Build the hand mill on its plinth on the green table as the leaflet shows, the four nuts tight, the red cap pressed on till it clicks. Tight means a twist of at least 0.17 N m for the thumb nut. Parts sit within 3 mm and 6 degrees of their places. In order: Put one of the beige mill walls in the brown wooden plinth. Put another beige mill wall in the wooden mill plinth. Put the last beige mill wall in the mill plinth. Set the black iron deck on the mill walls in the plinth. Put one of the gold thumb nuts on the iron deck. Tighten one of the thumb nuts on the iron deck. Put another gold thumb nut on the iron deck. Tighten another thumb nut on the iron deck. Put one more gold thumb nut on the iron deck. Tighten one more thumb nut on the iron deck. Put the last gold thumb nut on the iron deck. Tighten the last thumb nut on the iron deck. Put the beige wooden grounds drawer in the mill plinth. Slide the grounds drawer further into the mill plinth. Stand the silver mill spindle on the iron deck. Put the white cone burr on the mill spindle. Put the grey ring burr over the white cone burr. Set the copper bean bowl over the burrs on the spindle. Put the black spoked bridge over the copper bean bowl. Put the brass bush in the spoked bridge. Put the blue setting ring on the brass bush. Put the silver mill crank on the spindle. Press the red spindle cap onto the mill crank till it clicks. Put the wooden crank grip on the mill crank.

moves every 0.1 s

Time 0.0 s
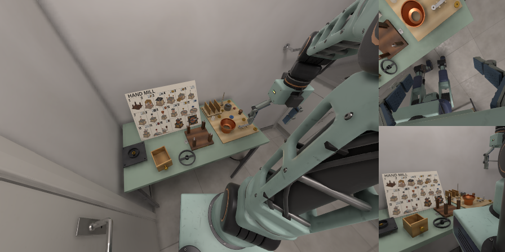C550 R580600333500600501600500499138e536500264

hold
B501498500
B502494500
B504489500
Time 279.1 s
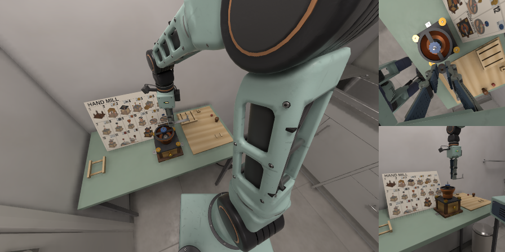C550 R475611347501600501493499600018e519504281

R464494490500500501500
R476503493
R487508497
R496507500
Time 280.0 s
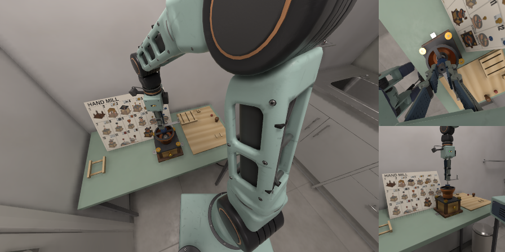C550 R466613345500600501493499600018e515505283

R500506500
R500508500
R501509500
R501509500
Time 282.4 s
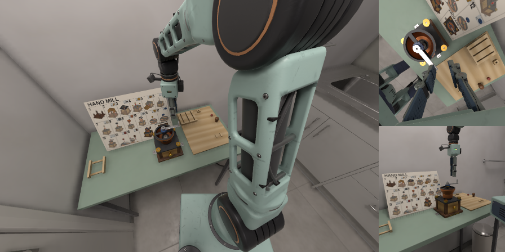C550 R483609360500600501505499600033e517506286

R540517536500508500500
R540520537500508500500
R539522536501508499500
R538524535501508499500
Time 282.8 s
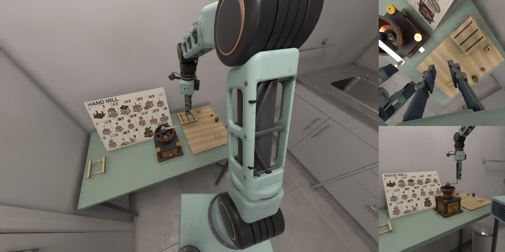C550 R500617376501600500517500599033e519511298

R536525534501507500500
R536527534501507500500
R535528533501507500500
R535529533501508500500
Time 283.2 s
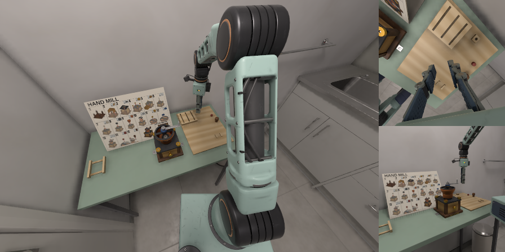C550 R516629390500600500527500596033e523519311

R535530533501508500500
R535532532501507500500
R534533531501506500500
R532534530501506500500
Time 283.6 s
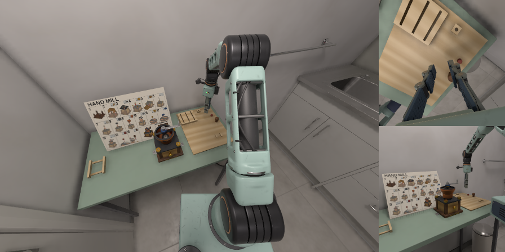C550 R531643404500600500537500593033e528532325

R530535528501506500500
R526534524501506500500
R517528517
R509520509502502500500
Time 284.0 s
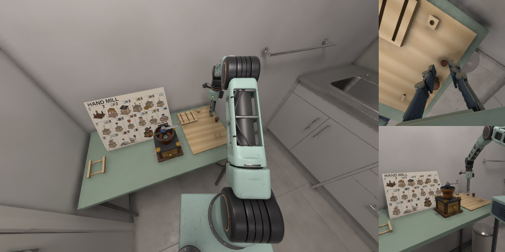C550 R541656412500600500543500590033e533547334

R503510504
hold
hold
hold
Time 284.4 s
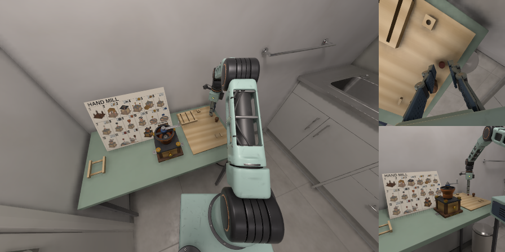C550 R541658413500600501544499590033e534548335

R500505500
R500512500
R500515500499500500500
R500514499
